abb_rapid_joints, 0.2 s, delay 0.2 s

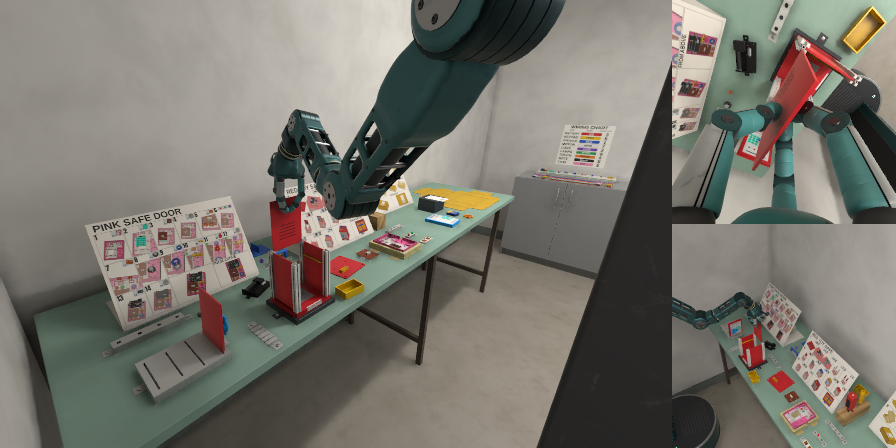R joints 13 39 83 14 -81 163, 634 -101 297, 6 1 -100, -99 -11 -6, 0, tips 0 -11 153, 6 4 152, -7 4 151. Torso joints 822. Base. Camera -96 319 559, 72 -60 -35, -63 -77 1
MoveAbsJ [13.3,38.9,83.3,13.7,-80.6,163.1], vmax, fine, tool0;
g_MoveTo 0.3;
Set_thumb [0.0,-10.6,152.5];
Set_index [6.1,3.5,151.7];
Set_middle [-6.7,3.9,150.8];
Set_torso [822.1];
Set_base [0.0,0.0,0.0];

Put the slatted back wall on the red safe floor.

MoveAbsJ [13.3,38.5,82.6,13.8,-79.4,162.7], vmax, fine, tool0;
g_MoveTo 0.0;
Set_thumb [0.0,6.4,142.5];
Set_index [-6.9,-4.5,143.7];
Set_middle [4.3,-1.1,144.9];
